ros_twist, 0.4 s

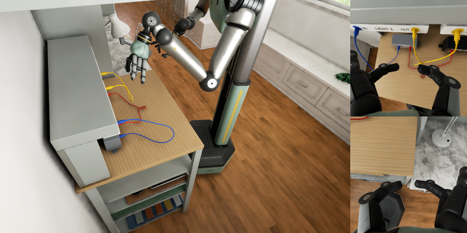R 409 -118 120, 63 20 -75, 45 -88 14, 24, tips 0 -22 129, 23 102 129, 0 20 130, -23 103 129. L 570 347 281, 45 36 -82, 37 -91 -20, 37, tips 0 28 129, 23 -102 129, 0 -27 130, -23 -101 130. Base. Camera 473 1108 783, -11 -69 -71, -99 11 5

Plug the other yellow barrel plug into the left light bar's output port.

right_twist: {linear: {x: -0.001, y: 0.001, z: 0.000}, angular: {x: 0.00, y: 0.00, z: 0.00}}
right_gripper: {position: 0.024}
right_thumb: {thumb_x: 0.000, thumb_y: 0.000, thumb_z: 0.000}
right_index: {index_x: 0.000, index_y: 0.000, index_z: 0.000}
right_middle: {middle_x: 0.000, middle_y: 0.000, middle_z: 0.000}
right_ring: {ring_x: 0.000, ring_y: 0.000, ring_z: 0.000}
left_twist: {linear: {x: -0.141, y: 0.013, z: 0.024}, angular: {x: -0.06, y: -0.21, z: -0.02}}
left_gripper: {position: 0.036}
left_thumb: {thumb_x: 0.000, thumb_y: 0.000, thumb_z: 0.000}
left_index: {index_x: 0.000, index_y: 0.000, index_z: 0.000}
left_middle: {middle_x: 0.000, middle_y: 0.000, middle_z: 0.000}
left_ring: {ring_x: 0.000, ring_y: 0.000, ring_z: 0.000}
cmd_vel: {linear: {x: 0.000, y: 0.000}, angular: {z: 0.000}}
